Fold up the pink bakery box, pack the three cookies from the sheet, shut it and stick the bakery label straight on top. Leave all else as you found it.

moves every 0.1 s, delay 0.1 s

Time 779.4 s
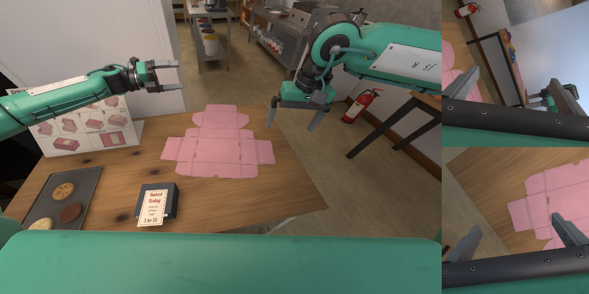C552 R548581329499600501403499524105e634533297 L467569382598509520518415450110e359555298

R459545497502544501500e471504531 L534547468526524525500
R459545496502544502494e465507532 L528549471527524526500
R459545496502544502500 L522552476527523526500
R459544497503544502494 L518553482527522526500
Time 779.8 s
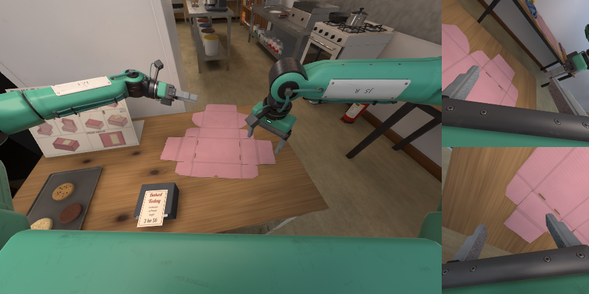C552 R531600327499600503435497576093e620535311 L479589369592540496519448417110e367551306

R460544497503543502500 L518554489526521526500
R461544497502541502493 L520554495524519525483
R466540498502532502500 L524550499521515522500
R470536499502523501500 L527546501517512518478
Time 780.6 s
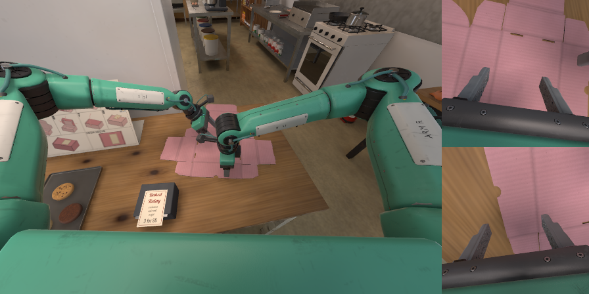C552 R504631327500600507506493600080e592549327 L497627366559581496494500400079e393545324

L508507499
R500499499 L503502498
hold
hold
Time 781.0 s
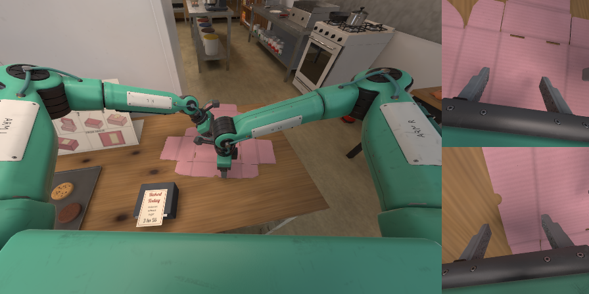C552 R503632327500600507506493600080e592549327 L500631366558581497494500400079e395546325

hold
hold
R501499499
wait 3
R501505499 L500505499
R501512500 L500512499
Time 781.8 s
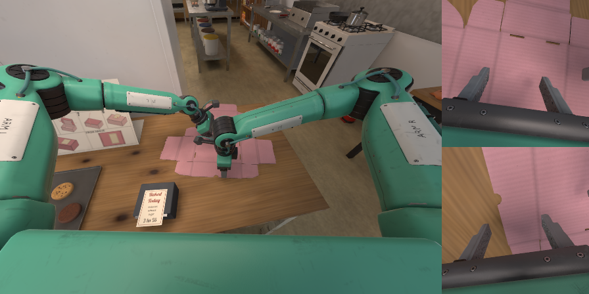C552 R503632327500600507506493600080e592550327 L500631366559581497494500400079e395547325

R500518501 L501519499
R500520501 L501520500
R500518500 L500519499
R500514500 L500515499
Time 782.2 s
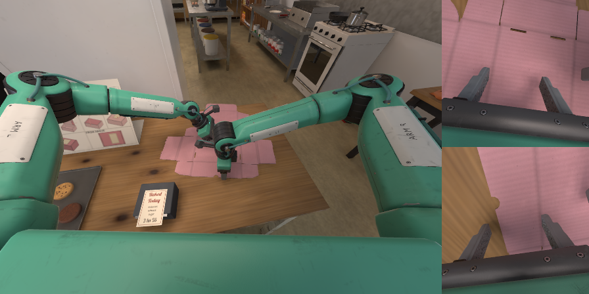C552 R503639327500600507506493600080e591555327 L500639366559581496494500400079e396552326

R500510500 L500511498
R501506500 L500507499
R501503500
hold
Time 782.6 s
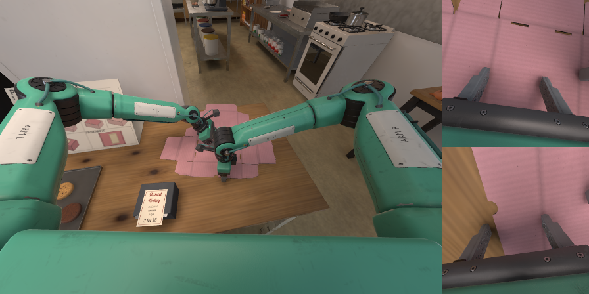C552 R503643328500600507506493600080e591557328 L500642366559581496494500400079e397554327

L500505499
hold
L500506499
R501501504 L500509499
R501501509 L500513499
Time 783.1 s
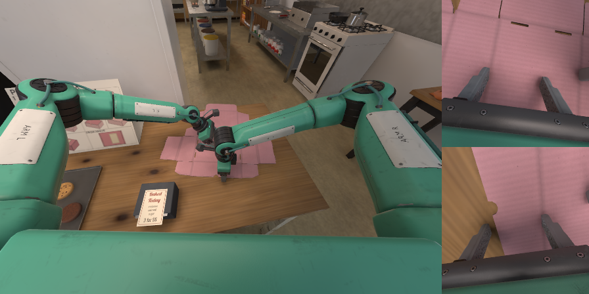C552 R503643328500600506506494600080e591557328 L500642366559581496494499400079e397555327

R502500512
R502500512
R501500508
hold
